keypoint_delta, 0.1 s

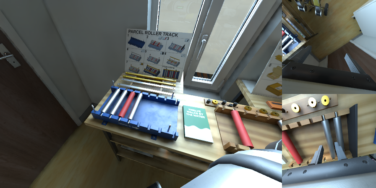R 603 342 178, 0 100 0, 96 0 -30, 37. L -428 108 84, 0 100 0, -92 0 -39, 110. Base. Head -23 44. Camera 448, 0 69 72, 100 0 0

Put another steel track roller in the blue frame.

R500502500 B500500500 E500500
